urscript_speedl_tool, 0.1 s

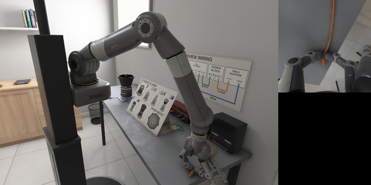R 255 573 558, 2 100 -3, 69 -3 -73, 0, tips 0 -15 158, 30 120 161, 0 8 160, -30 116 165. Base. Camera 579, 0 33 94, 100 -1 0

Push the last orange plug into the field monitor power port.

speedl(in_tool([0.000, 0.002, -0.062, 0.00, 0.00, 0.00]), a=5)
rq_move(255)
set_thumb([0.000, 0.000, 0.000])
set_index([0.000, 0.030, -0.027])
set_middle([0.000, 0.000, 0.000])
set_ring([0.000, -0.005, 0.013])
set_base([0.000, 0.000, 0.00])
